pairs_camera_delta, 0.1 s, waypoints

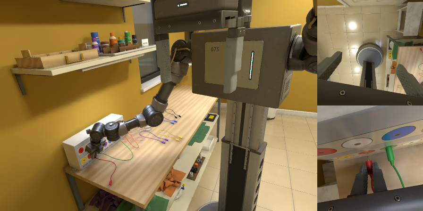R -386 301 1080, -31 78 54, 48 -36 80, 12. L 58 -43 295, 8 92 37, -72 -20 66, 110. Base. Camera 717, -8 -92 -38

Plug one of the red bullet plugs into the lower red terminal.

R: position x=-12 y=+1 z=+7 rotation rx=+0.3 ry=-0.5 rz=+0.4 grip=-12 | L: position x=-1 y=+0 z=+0 | base forward=+0 left=+0 turn_left=+0.0
